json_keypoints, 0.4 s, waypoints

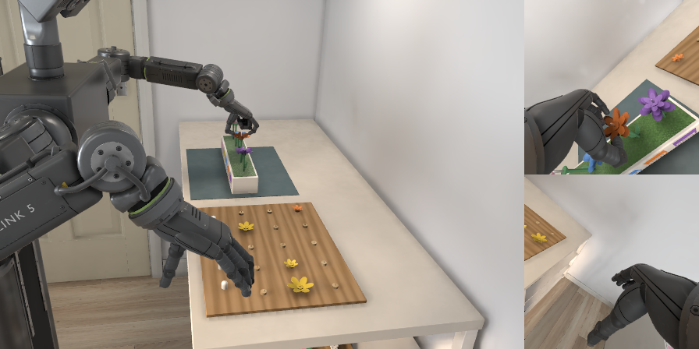R 360 -439 286, 0 0 -100, 100 0 0, 81, tips 13 -10 103, 18 89 104, 3 90 105, -11 90 102, -24 88 86. L 448 455 148, 0 0 -100, -100 -9 0, 26, tips 13 -12 91, 13 -66 92, 5 -36 62, -8 -34 56, -18 -33 50. Base. Camera 376 -924 661, 9 90 -42, 100 -8 4
{"right": {"points": [360.4, -439.6, 406.4, 309.8, -439.5, 286.5, 410.4, -439.5, 286.2], "thumb": [12.5, -10.3, 103.3], "index": [17.8, 89.0, 104.3], "middle": [3.3, 89.6, 105.3], "ring": [-10.6, 89.9, 102.2], "little": [-23.7, 87.8, 85.8]}, "left": {"points": [448.3, 454.8, 267.9, 424.9, 453.1, 147.9, 470.8, 457.4, 147.8], "thumb": [13.0, -12.5, 90.6], "index": [13.1, -66.0, 91.6], "middle": [5.3, -36.4, 62.2], "ring": [-8.0, -33.9, 55.8], "little": [-17.8, -32.7, 49.9]}, "base": [0.0, 0.0, 0.000]}

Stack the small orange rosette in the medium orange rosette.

{"left": {"points": [448.1, 454.8, 272.5, 424.9, 453.1, 152.6, 470.5, 457.3, 152.4], "thumb": [12.9, -12.5, 90.6], "index": [13.2, -66.2, 91.7], "middle": [5.4, -36.6, 62.0], "ring": [-8.0, -34.0, 55.8], "little": [-17.4, -32.5, 49.5]}}
